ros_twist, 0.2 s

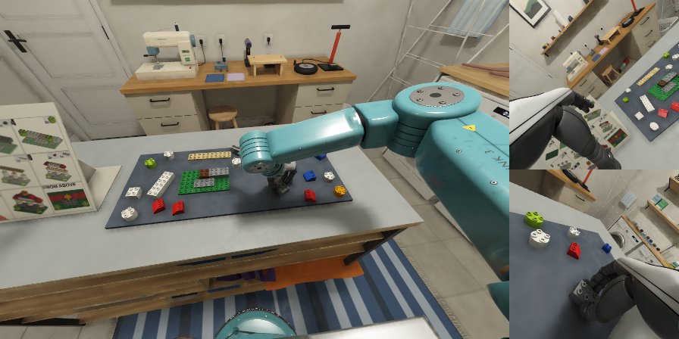R 488 -127 892, 0 0 -100, 51 -86 0, 30, tips 15 25 124, 24 70 126, 6 70 125. L 383 406 1234, 0 0 -100, -100 0 0, 96, tips 15 12 123, 21 -106 124, 4 -106 125. Base. Head -7 47. Camera 165 -10 1315, 68 -8 -73, -12 -99 0

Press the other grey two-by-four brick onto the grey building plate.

right_twist: {linear: {x: 0.000, y: 0.000, z: 0.000}, angular: {x: 0.00, y: 0.00, z: 0.00}}
right_gripper: {position: 0.014}
right_thumb: {thumb_x: 0.002, thumb_y: -0.001, thumb_z: 0.000}
right_index: {index_x: 0.000, index_y: 0.007, index_z: 0.002}
right_middle: {middle_x: 0.000, middle_y: 0.007, middle_z: 0.002}
left_twist: {linear: {x: 0.000, y: 0.000, z: 0.000}, angular: {x: 0.00, y: 0.00, z: 0.00}}
left_gripper: {position: 0.096}
left_thumb: {thumb_x: 0.000, thumb_y: 0.000, thumb_z: 0.000}
left_index: {index_x: 0.000, index_y: 0.000, index_z: 0.000}
left_middle: {middle_x: 0.000, middle_y: 0.000, middle_z: 0.000}
cmd_vel: {linear: {x: 0.000, y: 0.000}, angular: {z: 0.00}}
head: {pan: 0.00, tilt: 0.00}
